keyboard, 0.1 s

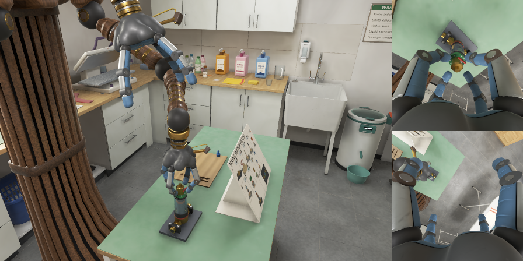R -102 200 679, 31 94 -15, -50 3 -87, 195, tips 0 -110 179, 109 0 179, 0 109 179, -109 0 179. L -65 651 859, -1 100 0, 89 0 -45, 54, tips 0 37 179, 37 0 178, 0 -37 179, -37 0 178. Base. Camera 847, 0 43 90, 100 0 0

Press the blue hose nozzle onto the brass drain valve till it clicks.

L> d2 r18 w6 k1 l1 x1
